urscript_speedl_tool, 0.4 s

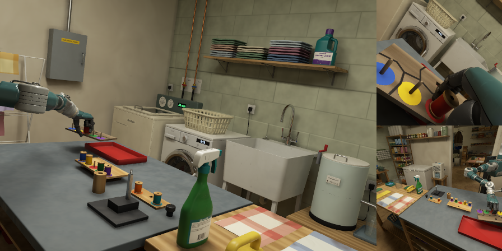R -468 342 1562, 18 94 28, 48 -34 81, 32, tips 15 24 124, 24 70 125, 6 70 125, -10 43 56, -22 42 51. Base. Camera 454, 2 15 99, 99 -15 0

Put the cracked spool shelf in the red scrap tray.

speedl(in_tool([-0.132, 0.131, 0.110, 0.01, -0.12, 0.34]), a=5)
rq_move(210)
set_thumb([0.000, 0.000, 0.000])
set_index([0.000, 0.000, 0.000])
set_middle([0.000, 0.000, 0.000])
set_ring([0.000, 0.000, 0.000])
set_little([0.000, 0.000, 0.000])
set_base([0.000, 0.000, 0.000])
